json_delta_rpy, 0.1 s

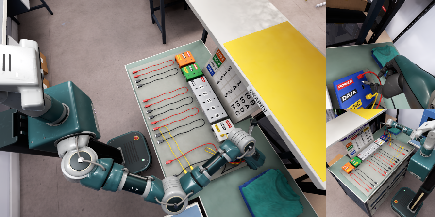R 691 -360 953, 4 2 -100, 58 -81 0, 9, tips 15 30 124, 16 64 125, 6 43 74, -10 40 66, -21 39 60. Base. Camera 334 -294 1723, 9 37 -92, 93 -36 -5

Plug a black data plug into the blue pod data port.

{"arm": {"position": {"x": 1.0, "y": 1.2, "z": -8.5}, "grip": 0.10}}
